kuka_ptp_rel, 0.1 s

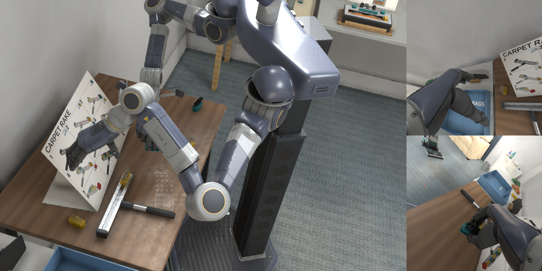R joints 52 76 -123 113 68 -31 -9, 335 -66 128, 0 0 -100, 23 97 0, 17, tips 15 30 124, 23 63 125, 6 62 125, -10 41 57, -22 41 52. L joints 41 71 -58 103 47 -98 41, 534 189 360, 0 0 -100, -100 0 0, 96, tips 15 12 123, 21 -106 124, 4 -106 125, -13 -107 122, -28 -104 102. Torso joints 685. Base. Camera 525 1011 1238, -24 -68 -69, -97 24 10

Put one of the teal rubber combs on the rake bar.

R: PTP_REL {A1 1.60, A2 -2.73, A3 0.66, A4 0.75, A5 -5.90, A6 -2.63, A7 5.84}
R: GRIP(2.7)
